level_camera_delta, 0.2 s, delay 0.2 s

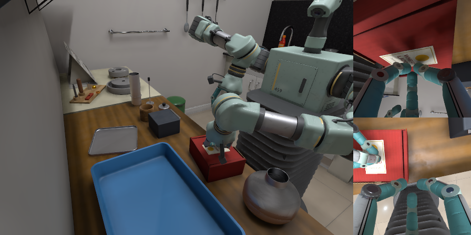R 175 344 651, -25 96 -8, 21 13 97, 20, tips 0 -18 147, 15 9 147, -16 9 147. L 148 411 545, 4 82 57, -89 29 -35, 5, tips 0 11 147, 9 -5 147, -9 -5 147. Base. Camera 503, 1 50 87, 100 -2 0

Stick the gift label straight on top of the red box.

R497499503501500500501t500500500i500500500m500500500 L500510500500500500499t500499500i500500500m501500500 B500500500
